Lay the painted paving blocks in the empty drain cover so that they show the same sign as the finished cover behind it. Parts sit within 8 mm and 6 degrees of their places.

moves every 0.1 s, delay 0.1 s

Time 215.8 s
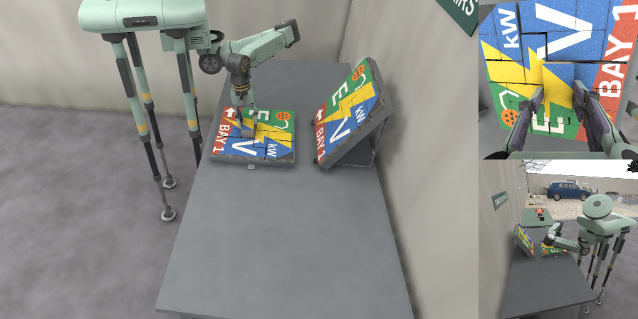C545 R505688501515599498402515513051e549631576

R499498500500500501500
R504500500501501509500
R508502499502500515500
R507507499502500512500
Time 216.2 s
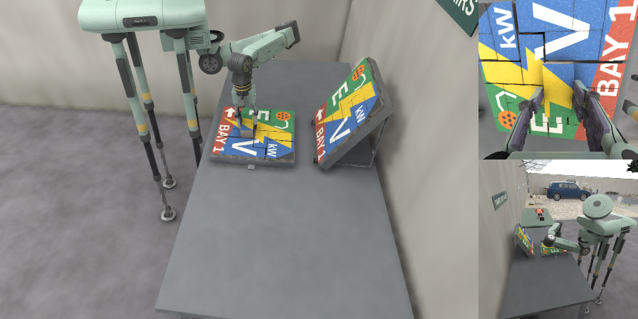C545 R506689501504600499401504513051e551636578

R503511499
R500513500
R500513500
R501510501e502509499
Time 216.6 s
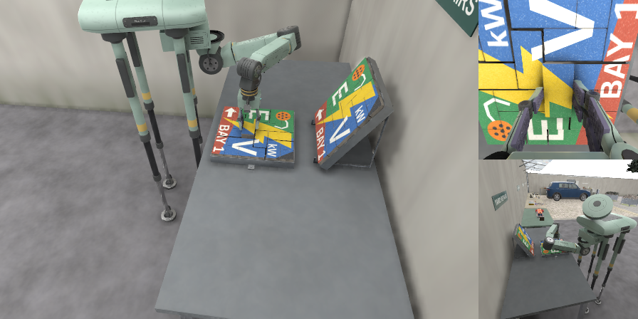C545 R507695501500600500401500514051e552640579

R500505500e503507502
R500501500
hold
hold
R500499500500500500540
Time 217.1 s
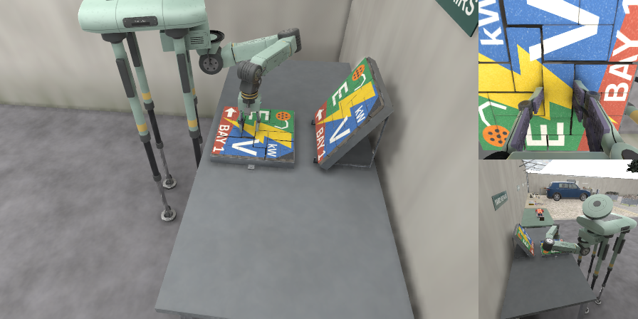C545 R507696501500600500401500514051e552642579

R500499500500500500540
R500499500500500500540
R500500500500500500540
R500500500500500500540
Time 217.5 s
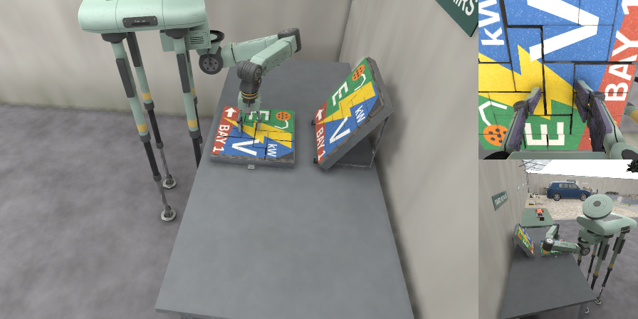C545 R507696501500600500401500514069e552642579

R500500500500500500540
R500500500500500500538
hold
hold
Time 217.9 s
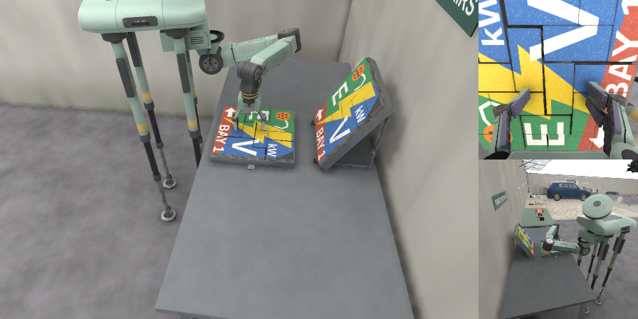C545 R507696501500600500401500514104e552642579

hold
hold
hold
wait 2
R500498500
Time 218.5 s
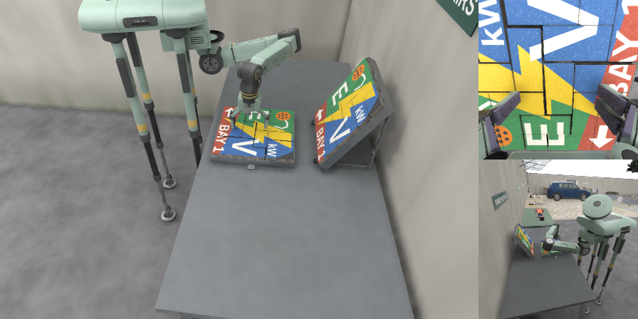C545 R507696501500600500401500514120e552642579

R500493500
R500485500
R499475501
R498466503
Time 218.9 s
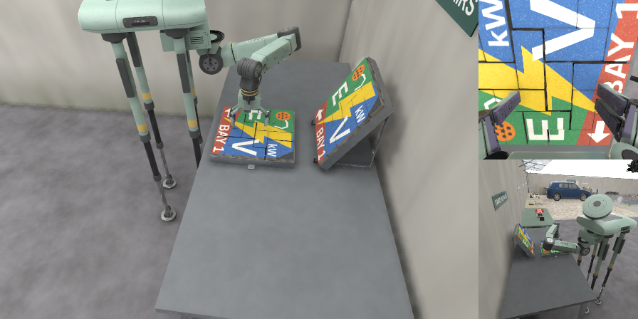C545 R507690501500600500401500514120e552639579

R496460508
R494459512
R492460516
R491460517
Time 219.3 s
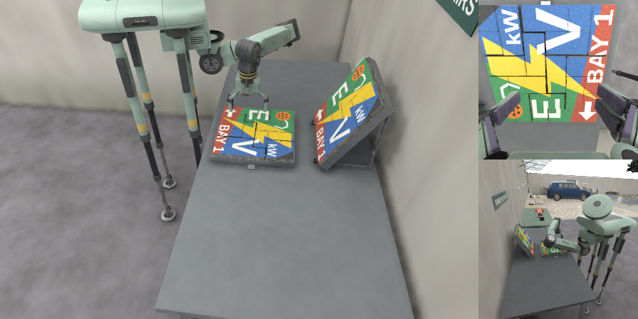C545 R505673505500600500401500514120e549631582

R492464515
R494469511
R497480506
R499490503
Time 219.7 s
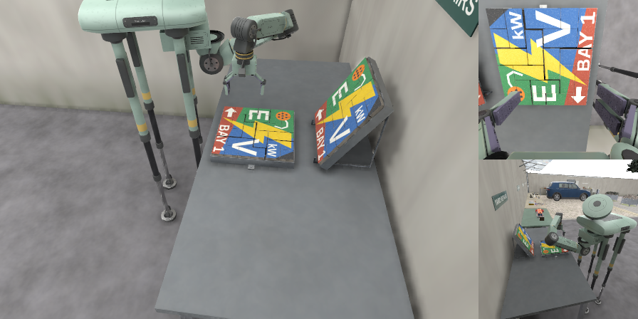C545 R503660510500600500401500514120e546625585

R500498501
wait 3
R500500500
Re502504498
hold
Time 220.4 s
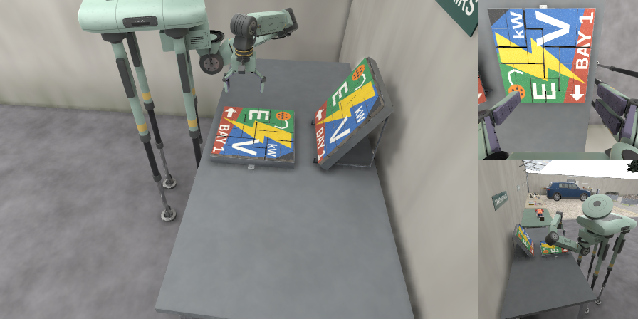C545 R502659511500600500401500514120e547625585

hold
hold
hold
hold
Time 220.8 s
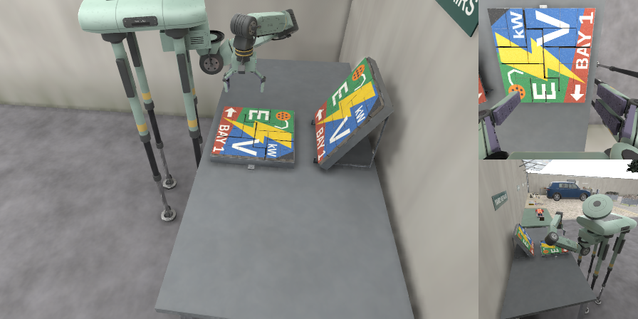C545 R502659511500600500401500514120e547626584

hold
hold
hold
hold
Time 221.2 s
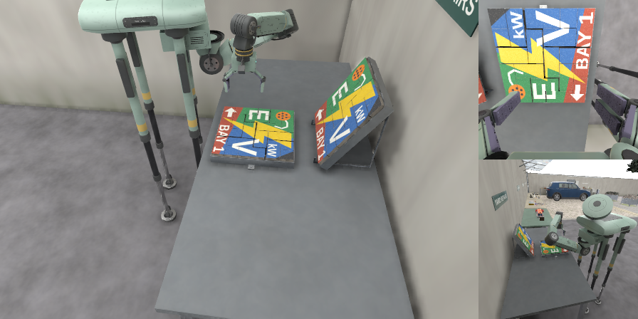C545 R502659511500600500401500514120e547626584

done
